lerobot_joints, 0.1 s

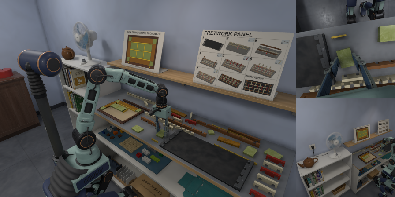R joints 11 16 -24 102 7 63 -44, 417 -239 13, 0 0 -100, -11 99 0, 49. Torso joints 118. Base. Camera -298 -830 694, 64 63 -43, 68 -73 -4
{"j1.pos": 11.4, "j2.pos": 16.3, "j3.pos": -24.3, "j4.pos": 102.0, "j5.pos": 7.3, "j6.pos": 63.1, "j7.pos": -44.5, "grip.pos": 36, "t1.pos": 118.1, "forward.pos": 0.0, "left.pos": 0.0, "turn_left.pos": 0.0}

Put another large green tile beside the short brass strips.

{"j1.pos": 11.4, "j2.pos": 16.3, "j3.pos": -24.3, "j4.pos": 101.9, "j5.pos": 7.4, "j6.pos": 63.1, "j7.pos": -44.5, "grip.pos": 27, "t1.pos": 118.1, "forward.pos": 0.0, "left.pos": 0.1, "turn_left.pos": 0.0}
